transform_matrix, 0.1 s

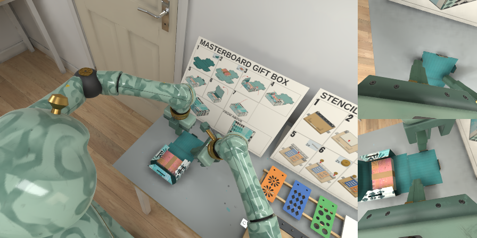R 534 -49 16, 1 56 -83, 100 0 1, 0. L 565 48 21, 0 -2 -100, 0 -100 2, 0. Base. Camera 176 -185 748, 49 30 -82, 59 -81 6
right matrix: -0.005 1.000 0.013 0.534 0.828 -0.003 0.560 -0.049 0.560 0.014 -0.828 0.016; gripper: 0.000
left matrix: 1.000 -0.003 -0.004 0.565 -0.003 -1.000 -0.024 0.048 -0.004 0.024 -1.000 0.021; gripper: 0.000
base: 0.000 0.000 0.000

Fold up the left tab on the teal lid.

right matrix: -0.002 1.000 0.007 0.534 0.835 -0.002 0.550 -0.049 0.550 0.007 -0.835 0.008
left matrix: 1.000 -0.003 -0.005 0.566 -0.003 -0.998 -0.060 0.044 -0.004 0.060 -0.998 0.017
base: 0.000 0.000 0.001
